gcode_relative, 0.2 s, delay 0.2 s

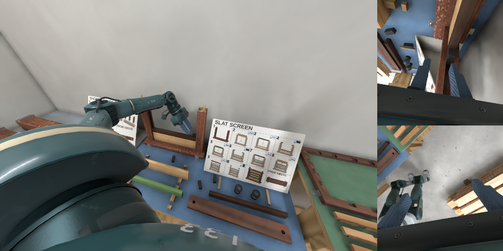R 348 -443 545, 0 0 -100, 0 -100 0, 110. L 503 421 190, 19 -52 -83, 94 35 0, 34. Base. Head 42 38. Camera 94 58 647, 59 53 -61, 67 -75 0

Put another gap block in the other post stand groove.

T2 G91 G1 X-27.6 Y-8.5 Z-2.5 A5.4 B1.6 C-5.5 S34.0
